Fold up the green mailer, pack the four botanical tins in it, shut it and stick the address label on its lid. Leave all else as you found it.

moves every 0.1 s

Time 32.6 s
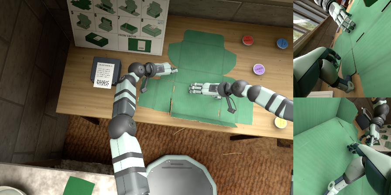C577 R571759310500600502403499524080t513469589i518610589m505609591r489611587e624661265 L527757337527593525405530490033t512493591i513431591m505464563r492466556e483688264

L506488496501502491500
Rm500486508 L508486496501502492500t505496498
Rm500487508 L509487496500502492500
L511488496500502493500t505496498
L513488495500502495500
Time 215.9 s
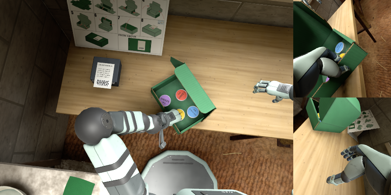C577 R621721301500600500414500551070t513498604i518580605m503580605r489581602e621624256 L531748279500600500411500454000t513466604i517457606m502458605r489459602e470641262

L504499500500497500500t506461473
L512499500500492500500i498526485
L519500500500488500500
L521499500501487500500
L521499501501487500500
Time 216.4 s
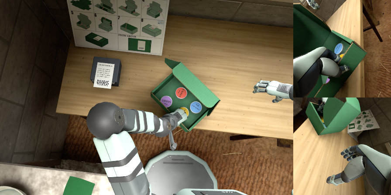C577 R621721301500600500414500551070t513498604i518580605m503580605r489581602e621624256 L539748279500600500420500440000t514466604i517457606m501458605r489459602e477640265

L521499501500487500500
L520500502500487500500
L520500502500487500500e534498507
L520500503500487501500e536498505
L520500503500487500500e538498503
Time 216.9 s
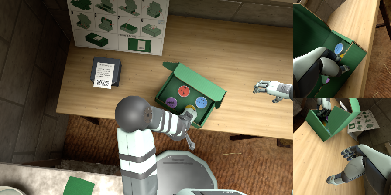C577 R621721301500600500414500551070t513498604i518580605m503580605r489581602e621624256 L548748281500600500434500425000t514466604i517457606m501459605r489460602e495639269

L520499504500487500500e538499501
L520499504501487500500e539499499
L519499504501487500500
L519499504500488500500
L519499505500488500500t504461473m503511493
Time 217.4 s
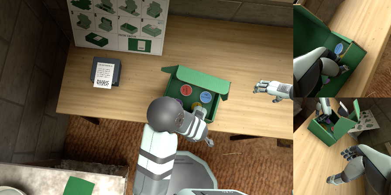C577 R621721301500600500414500551070t513498604i518580605m503580605r489581602e621624256 L559748283500600500452500412000t514466604i517457606m501459605r489460602e514639268

L519499506500487500500
L519499506500487500500
L518499506500488500500e523509497
L518500506501488500500e517514501
L518500506501488500500i498526484m501510494r501503499e512518503
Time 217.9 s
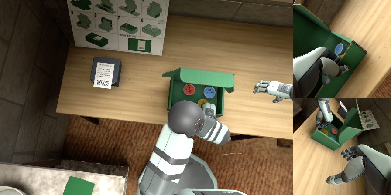C577 R622721301500600500414500551070t513498604i518580605m503580605r489581602e621624256 L570748287500600500475500403000t514466604i517457606m503458605r489460602e527642266

L514499505500490500500e508516503
hold
hold
R499499499500501500500
hold
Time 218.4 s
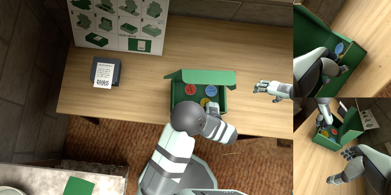C577 R622721301500600500414500551070t513498604i518580605m503580605r489581602e621624256 L573748288500600500481500402000t514466604i517457606m504458605r490459602e529646267

R499499499500500500500
hold
hold
L498499500
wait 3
Lt500478490i499514494m500505498r500502499
Lt501500500i500501500m500501500r500501500
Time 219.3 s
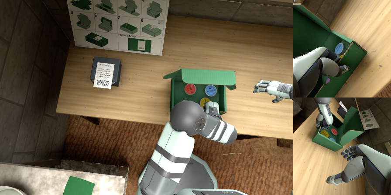C577 R622721301500600500414500551070t513498604i518580605m503580605r489581602e621624256 L573748288500600500481500402000t514467604i517457606m505458605r490459602e529646267

Lt500501500i500499500m500499500r500499500
hold
Lt500500499i500499499m500499499r500498500
Li500497500m500499500
Lt500503499i500493499m500495500r500495500
Lt499507499i500487498m500491500r500492500
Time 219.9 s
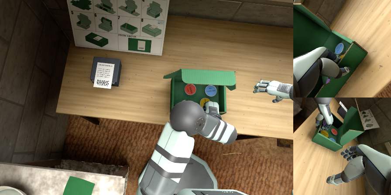C577 R622721301500600500414500551070t513498604i518580605m503580605r489581602e621624256 L572748288500600500481500402003t514471604i517455606m505455605r490457602e529646267

Lt498510500i500485498m499488500r500489500
Lt499511501i501487500m499488501r500488500
Lt499506501i501493501m499491501r500491500
Li500498501r500493500
Lm500498500
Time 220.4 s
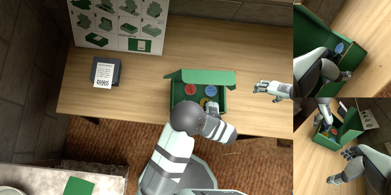C577 R622721301500600500414500551070t513498604i518580605m503580605r489581602e621624256 L573748288500600500481500402030t513482605i518439605m503440606r490441602e529646267

hold
R493500496t500502500i500499500r500498500 L498488499r500499500
R483503490t500508501i500496501m500498500 L498468499
R475504486t500502500i500498500r500499500 L490456499
R472504484500501499500t500503500i500496500m500495500r500497500 L476458500500500498500
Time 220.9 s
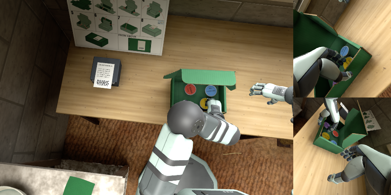C577 R616722298500600500414500551063t513503605i518578606m503579605r489579602e617622255 L571737289500600500481500402030t512482605i517439605m504439606r490439602e525637265

R472504485t500503500m500495500r500495500e476498500 L462469502500501494500t500502500i500498500m500498500r500498500
R471505485t500504500i500496500m500495500 L452482503500501488500
R471505486t500504500i500496500m500495500r500495500 L446491503500502485500t500502500i500498500m500498500r500497500e405505503
R472505487499501499500t500504500i500496500m500495500r500495500 L445495502499502484500t500502500i500498500m500498500e397513492
R471505489t500504500i500496500m500495500r500495500 L445495502499502483500t500502500i500498500m500498500r500498500e399515475
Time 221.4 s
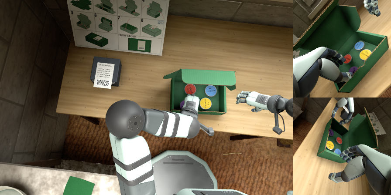C577 R603724291501600500415501552053t513506605i518573605m503572605r489573602e605621254 L551728290517599500479503402034t512484605i517437605m504437606r490437602e485633264

R470504492t500504500i500496500m500495500r500495500 L445495503500502483500t500502500i500498500m500498500r500498500e405517460
R471503496t500504500i500495500m500495500r500495500e488498496 L447495508501502483500t500502500e414526452
R471504499t500504500i500495500m500495500r500495500e497495495 L450496515500502483500t500503500i500498500m500498500r500498500
R471504502500501500500t500504500i500495500m500495500r500495500e502494495 L453497523500502483500i500498500r500498500
R471504503t500504500i500495500m500496500r500496500e499497497 L455499528500502483500t500503500i500497500m500497500r500497500
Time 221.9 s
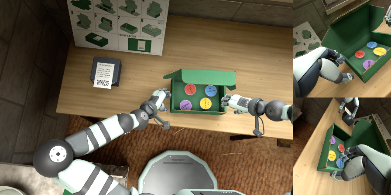C577 R586727289502600499415503553039t513513605i517565605m503564605r489564602e599619252 L522726296548588498479510403041t512487605i517434605m504434606r490434602e444647241

R471503503t500504500i500495500m500495500r500495500e496499498 L457500531500502484500r500498500
R471503503500500500500t500504500i500495500m500496500r500496500e497500500 L460500534500502487500t500503500i500497500m500497500r500498500
R471503503t500505500i500494500m500495500r500495500e496501501 L477498537500501491500r500498500
R471503503500501500500t500505500i500495500m500496500r500496500e497502502 L503496539t501503500i500498500m500498500r500497500
R472506503t500505500i500494500m500495500r500495500e495505504 L517496532r500498500
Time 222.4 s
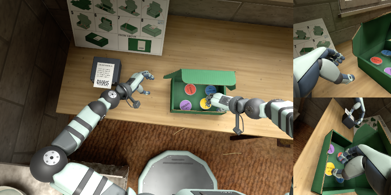C577 R572729291503600499416503554026t513518605i517558606m503557605r489558602e597619252 L507725313565576497479514403047t512491605i517431605m504431606r489431602e441655241

R474509505500500500500t500505500m500496500r500496500e494509507 L513497516501500500500i500499500
R478513507t500505500i500495500m500495500r500495500e497515512 L504498503501500500500
R484518510t500505500m500496500r500496500e504520518
R492523512t500506500i500495500m500495500r500494500e506524521
R499526514t500506500m500496500e504526520
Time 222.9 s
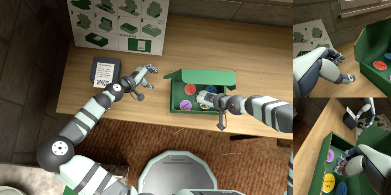C577 R560737296503600498416504554011t513526605i517550606m503550605r489550602e597627258 L510725319565576497479515403050t513492605i517430605m503430606r489429602e444655245

R501529514t500506500i500494500m500495500r500494500
R501532513t500506500i500494500m500495500r500494500
R501531510t499506500i500494500m500495500
R501525507t500503499m500499500
R501515504t501510497i500493498m500497499
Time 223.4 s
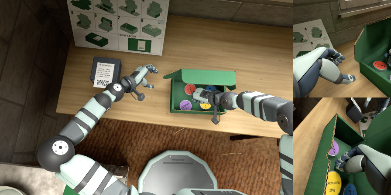C577 R560752302503600498416504554000t513534605i518543606m503543606r489543602e597641266 L511725319565576497478515403050t513492605i517430605m503430606r489429602e444655245

R501506501t502517493i499489496m501495497
R501501499t502517493
Rt501506498i499495498m500498499
Rt501501499i500498499m499500500
hold
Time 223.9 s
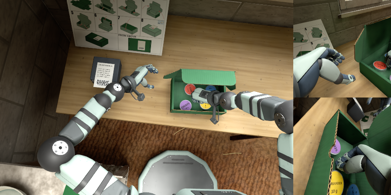C577 R560755303503600498416503554000t512535604i518541605m503542605r489542602e597643267 L511725319565576497478515403050t513492605i517430605m503430606r489429602e444655245

hold
L503499499
Rt501504499m501499500
L502499498
hold
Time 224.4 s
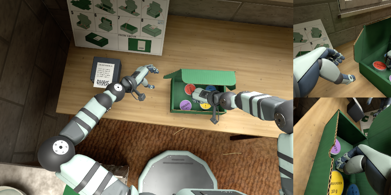C577 R560755303503600498416503554000t512534604i518540605m504541605r489542602e597643267 L511725319565576497478515403050t513492605i517430605m503430606r489429602e444655245

hold
Ri500501500
Rt500504498
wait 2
R501504499
R501509499 L503499499
R501512499 L515501497501501500500
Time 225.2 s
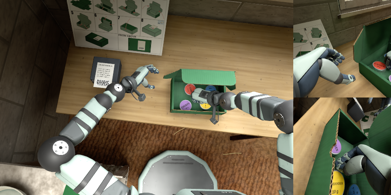C577 R560755303503600499416503554000t511534604i518540605m504541605r489542602e597644268 L512724319565576497478515404050t513492605i517430605m503430606r489429602e444655245

R501516499t501511496i500496498m500498499 L526504493502503499500
R502517499t503519492i499492496m500496498 L522507486505507497500
Rt503522491i499491496m500495498 L512508481509511495500
Rm500496498 L509509480511513494500
L514508482512513493500
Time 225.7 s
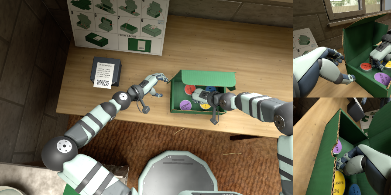C577 R560756302503600499416503554000t511535603i518538604m503540604r489542602e597645268 L521728310569572497465530411050t513492605i517429605m503430606r489429602e444659247

L520507487512513493500
Rt504521492i499492496 L524506493513513493500
L527504501513513494500i501501500
L527502509513512495500
R502517501 L527500517512511496500
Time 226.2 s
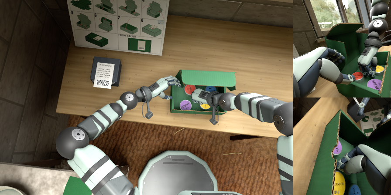C577 R560755302503600499416503554000t509535604i515537603m503540604r489542602e597645268 L532729308575566497452551429049t513492605i518431605m503430606r489429602e450669254

Rt505519492i501494497m501497498 L526499522510509498500
Rt505518493i501495498 L522499524505505499500i500499500
Rt505519492i501494497m500496498 L517499525m500498500
Rt505521490i500490495m500495497 L511500523500500500500m500499500
L506500520r500497500
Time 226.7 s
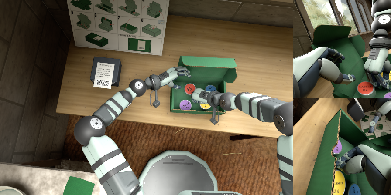C577 R560756302503600499416503554000t510536604i518539604m503541604r489542602e597645268 L542728318577564497448559438050t513492605i518430605m503429606r490431602e460674263

Rt505521491 L502501512
Rt504518492i497494497m501496498 L499501503r499496500
L491501487
Rt503516493 L483501474499499500500r499496500
Rt504518492i499492496m500495498 L477500473495496501500
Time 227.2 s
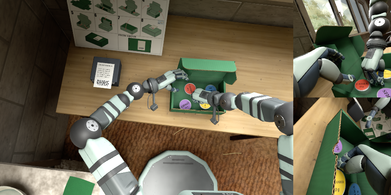C577 R560756303502600499416503554000t510539603i517538604m504541604r489542602e597645268 L539728315577564497448559438050t513492605i518430605m503429606r490428602e458672261

L476499480490493501500r499498500
L477499489488491503500r499499500
L478499495488490505500r500501500e480486479
L479498500488490505500r501502500e484485481
L480498503489490505500e488485484
